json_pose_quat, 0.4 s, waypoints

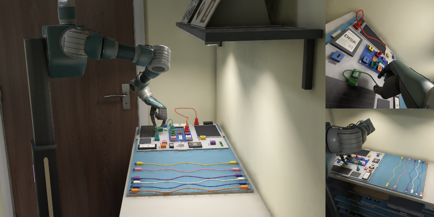R 453 -10 74, -14 -22 -96, 82 -57 2, 11, tips 15 29 125, 15 67 126, 6 43 74, -10 40 66, -22 39 60. Camera -209 -1780 593, 35 91 -23, 93 -37 -3
{"arm": {"position": [0.453, -0.010, 0.074], "rotation": [0.068, 0.878, 0.459, -0.114], "gripper": 0.011, "thumb": [0.015, 0.029, 0.125], "index": [0.015, 0.067, 0.126], "middle": [0.006, 0.043, 0.074], "ring": [-0.010, 0.040, 0.066], "little": [-0.022, 0.039, 0.060]}}

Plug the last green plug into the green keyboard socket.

{"arm": {"position": [0.453, -0.010, 0.058], "rotation": [0.068, 0.878, 0.459, -0.113], "index": [0.014, 0.067, 0.126], "ring": [-0.010, 0.041, 0.066], "little": [-0.021, 0.039, 0.060]}}
